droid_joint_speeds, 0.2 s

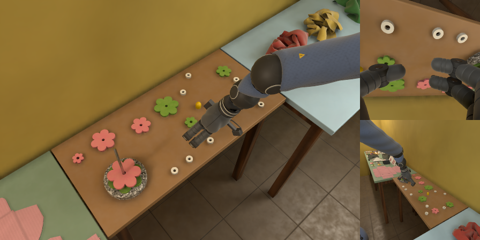R joints 46 129 -64 133 -40 1 47, 395 -709 95, 44 -7 -89, 48 86 17, 36, tips 0 -33 160, 15 25 161, -15 25 160. Torso joints 546. Base. Camera 378 -192 893, 8 -57 -82, -99 -13 0

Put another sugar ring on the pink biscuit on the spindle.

[0.12, 0.08, -0.53, -0.10, 0.30, -0.02, -0.31, 0.80, 0.000, 0.016, 0.001, 0.000, 0.000, 0.000, 0.000, 0.000, 0.000, 0.000, 0.000, 0.000, 0.00]
